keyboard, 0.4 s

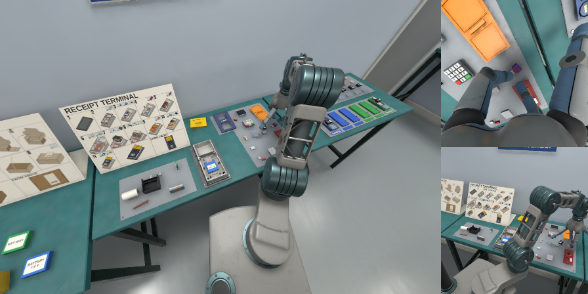R 301 572 613, 3 100 2, 63 0 -77, 13, tips 0 -16 157, 124 0 138, 0 16 157, -124 0 138. Base. Camera 636, 0 81 59, 100 0 0

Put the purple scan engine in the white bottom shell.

> f7 w1
